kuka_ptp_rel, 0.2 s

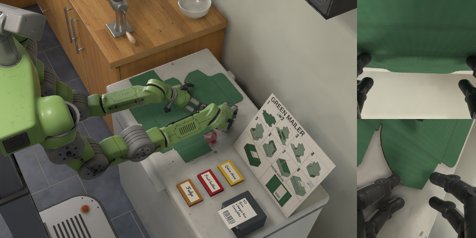R joints -1 23 44 22 41 -63 -21, 760 -101 30, 58 34 -74, 63 39 67, 35, tips 18 -27 146, 18 25 147, -18 25 147, -18 -25 147. L joints -20 14 12 79 -1 -66 -48, 696 42 29, 79 0 -62, 0 100 -1, 119, tips 18 70 146, 18 -65 147, -18 -68 146, -18 68 146. Torso joints 704. Base. Camera -54 -1093 1623, 31 53 -79, 88 -48 2

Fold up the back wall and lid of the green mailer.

R: PTP_REL {A1 -0.07, A2 -0.91, A3 2.26, A4 0.41, A5 0.00, A6 -1.85, A7 1.54}
R: GRIP(33.8)
L: PTP_REL {A1 -0.05, A2 -0.14, A3 0.07, A4 0.19, A5 -0.01, A6 -0.11, A7 0.05}
L: GRIP(117.0)
L: SET_thumb({thumb_x -0.6, thumb_y -0.9, thumb_z 0.7})
